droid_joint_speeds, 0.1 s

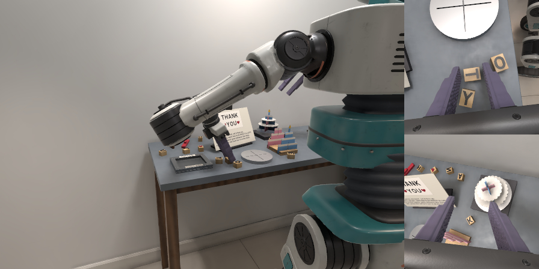R joints 78 20 -54 72 -101 80 24, 628 -24 1062, 28 53 -80, 42 -82 -39, 60. L joints -18 60 9 118 -99 78 -55, 343 313 827, 13 -43 -89, -96 -29 0, 39. Torso joints 374. Base. Camera -481 473 1174, 96 -6 -29, -6 -100 -1

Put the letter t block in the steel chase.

[0.00, 0.00, 0.00, 0.00, 0.00, 0.00, 0.00, 0.53, 0.00, 0.00, -0.01, -0.01, 0.00, -0.01, -0.01, 0.82, 0.000, 0.000, 0.000, 0.00]
